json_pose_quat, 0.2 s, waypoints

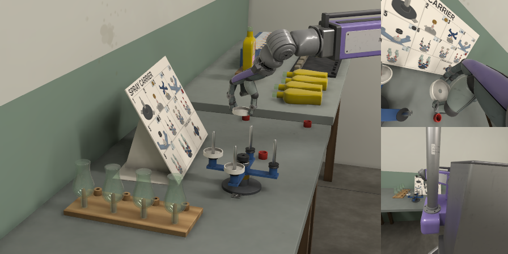R 562 258 182, 1 -1 -100, 91 -42 1, 46, tips 15 13 122, 24 74 123, 6 75 123, -8 29 65, -17 31 57. Base. Camera 207 1932 720, 27 -90 -33, -96 -30 2
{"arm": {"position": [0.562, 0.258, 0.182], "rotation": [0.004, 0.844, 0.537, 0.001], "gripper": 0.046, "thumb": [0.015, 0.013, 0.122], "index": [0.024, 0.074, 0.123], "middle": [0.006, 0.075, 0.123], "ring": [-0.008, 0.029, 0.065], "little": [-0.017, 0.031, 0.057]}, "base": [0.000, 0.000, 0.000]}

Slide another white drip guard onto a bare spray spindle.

{"arm": {"position": [0.533, 0.296, 0.186], "rotation": [0.000, 0.860, 0.511, -0.001], "gripper": 0.032, "thumb": [0.018, 0.031, 0.118], "index": [0.023, 0.063, 0.121], "middle": [0.006, 0.066, 0.121], "ring": [-0.008, 0.029, 0.063], "little": [-0.016, 0.031, 0.058]}}
